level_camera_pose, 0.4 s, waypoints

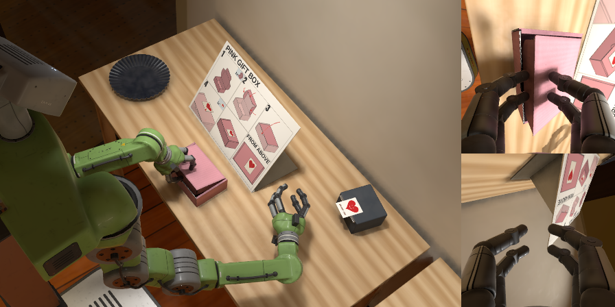R 251 1395 797, 9 11 99, -94 -33 12, 29, tips 18 -23 147, 18 23 146, -18 22 147, -18 -23 147. L -78 1459 914, 34 90 27, 71 -43 56, 27, tips 19 22 145, 18 -21 146, -18 -21 146, -18 23 146. Base. Camera 1547, 4 83 56, 100 -5 0
R563849449509511599406467512029t500500500i500500500m500500500r500500500 L481865478534590527571457556027t500500500i500500500m500500500r500500500 B500500500

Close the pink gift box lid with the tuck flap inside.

R576849446551508586443429541030 L479868478512599510578484561030t500501501i500497500m500497500r500501500
